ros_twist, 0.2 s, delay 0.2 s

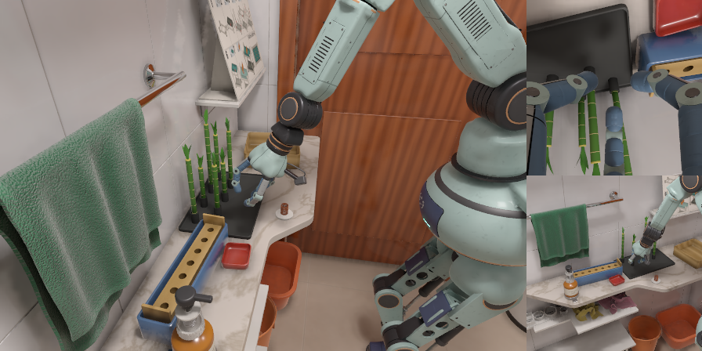R 539 79 121, 47 3 -88, 60 72 35, 36, tips 0 -26 146, 22 13 147, -22 13 146. Base. Camera 420 768 594, 10 -85 -51, -99 -12 1

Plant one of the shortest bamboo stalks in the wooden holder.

twist: {linear: {x: -0.044, y: -0.051, z: -0.002}, angular: {x: -0.25, y: -0.45, z: -0.46}}
gripper: {position: 0.036}
thumb: {thumb_x: 0.000, thumb_y: 0.000, thumb_z: 0.000}
index: {index_x: 0.000, index_y: 0.000, index_z: 0.000}
middle: {middle_x: 0.000, middle_y: 0.000, middle_z: 0.000}
cmd_vel: {linear: {x: 0.000, y: 0.000}, angular: {z: 0.00}}
